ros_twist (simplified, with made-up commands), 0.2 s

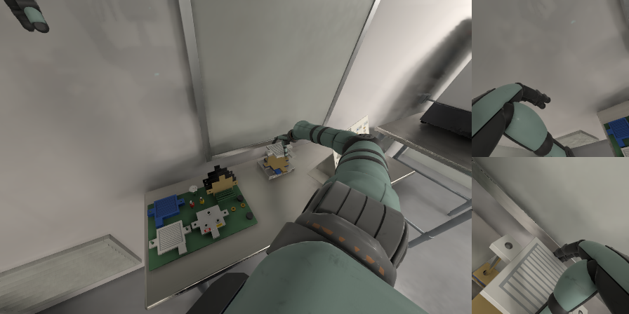R 355 -718 148, 4 5 -100, 93 -38 2, 81, tips 12 -19 99, 18 93 102, 4 93 104. L 423 -76 688, 0 0 -100, -100 0 0, 81, tips 13 10 103, 18 -89 104, 3 -90 105. Base. Head -46 41. Camera 51 -65 692, 52 -54 -66, -72 -70 0

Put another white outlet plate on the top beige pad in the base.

right_twist: {linear: {x: 0.002, y: 0.002, z: -0.007}, angular: {x: 0.00, y: 0.00, z: 0.00}}
right_gripper: {position: 0.081}
right_thumb: {thumb_x: 0.000, thumb_y: 0.000, thumb_z: 0.000}
right_index: {index_x: 0.000, index_y: 0.000, index_z: 0.000}
right_middle: {middle_x: 0.000, middle_y: 0.000, middle_z: 0.000}
left_twist: {linear: {x: 0.000, y: 0.000, z: 0.000}, angular: {x: 0.00, y: 0.00, z: 0.00}}
left_gripper: {position: 0.081}
left_thumb: {thumb_x: 0.000, thumb_y: 0.000, thumb_z: 0.000}
left_index: {index_x: 0.000, index_y: 0.000, index_z: 0.000}
left_middle: {middle_x: 0.000, middle_y: 0.000, middle_z: 0.000}
cmd_vel: {linear: {x: 0.000, y: 0.000}, angular: {z: 0.00}}
head: {pan: 0.00, tilt: 0.00}
